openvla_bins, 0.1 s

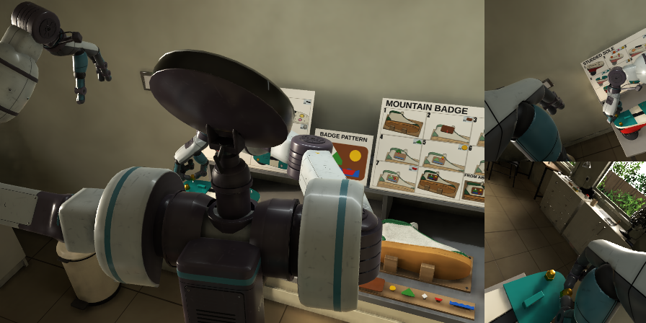R -180 62 1740, 11 82 57, -99 15 -3, 3, tips 24 40 133, 27 73 135, 9 55 79. L -421 -213 1353, 10 82 56, -24 56 -79, 119, tips 21 14 152, 30 -130 154, 6 -130 154. Base. Camera 1216, -10 -82 -56

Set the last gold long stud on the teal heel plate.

127 129 129 128 128 128 0 128 128 128 128 128 128 128 128 128 128 128 128 128 128 128 255 128 128 128 128 128 128 128 128 128 128 128 128
